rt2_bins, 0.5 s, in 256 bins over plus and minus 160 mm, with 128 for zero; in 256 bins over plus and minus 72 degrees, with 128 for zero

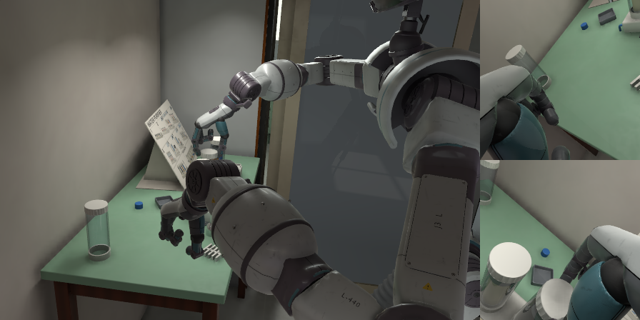R 627 -255 205, -1 2 -100, 96 27 0, 32, tips 21 22 153, 21 94 154, 9 55 79. L 562 250 134, 0 0 -100, -85 53 0, 18, tips 24 -31 133, 25 -86 136, 9 -54 93. Base. Camera 315 1028 663, 15 -93 -34, -98 -18 6

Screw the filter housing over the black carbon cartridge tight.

0 127 128 128 129 128 37 219 128 128 128 128 128 128 128 128 128 128 128 128 128 128 128 216 128 128 128 128 128 128 128 128 128 128 128 128
